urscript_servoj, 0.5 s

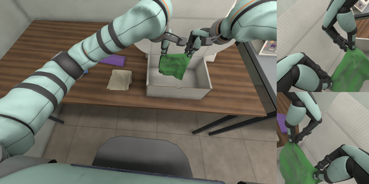R joints 90 74 -75 122 89 -67 80, 488 -150 241, -4 12 -99, 95 30 -1, 0, tips 14 32 106, 20 44 106, 2 41 107. L joints 72 20 -43 105 81 -121 101, 486 -58 240, -3 -10 -99, -96 30 0, 0, tips 15 -31 105, 17 -40 105, 6 -39 106. Torso joints 240. Base. Head 6 54. Camera 131 1 566, 47 6 -88, 10 -100 -2
servoj([1.5712, 1.2912, -1.3055, 2.1339, 1.5487, -1.1774, 1.3999]) # right
rq_move(255) # right
set_thumb([0.014, 0.032, 0.106]) # right
set_index([0.020, 0.044, 0.106]) # right
set_middle([0.002, 0.041, 0.107]) # right
servoj([1.2621, 0.3561, -0.7461, 1.8341, 1.4137, -2.1119, 1.7593]) # left
rq_move(255) # left
set_thumb([0.015, -0.031, 0.105]) # left
set_index([0.017, -0.040, 0.105]) # left
set_middle([0.006, -0.039, 0.106]) # left
set_torso([0.240])
set_base([0.000, 0.000, 0.0000])
set_head([0.0980, 0.9487])

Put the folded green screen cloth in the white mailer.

servoj([1.5784, 1.2808, -1.3076, 2.1338, 1.5487, -1.1884, 1.4125]) # right
set_thumb([0.014, 0.053, 0.097]) # right
set_index([0.017, 0.031, 0.101]) # right
set_middle([0.004, 0.033, 0.102]) # right
servoj([1.2556, 0.3656, -0.7410, 1.8449, 1.4172, -2.1114, 1.7578]) # left
set_thumb([0.014, -0.051, 0.097]) # left
set_index([0.016, -0.028, 0.099]) # left
set_middle([0.005, -0.032, 0.102]) # left
set_base([-0.002, -0.054, 0.0149])
set_head([0.0990, 0.9485])
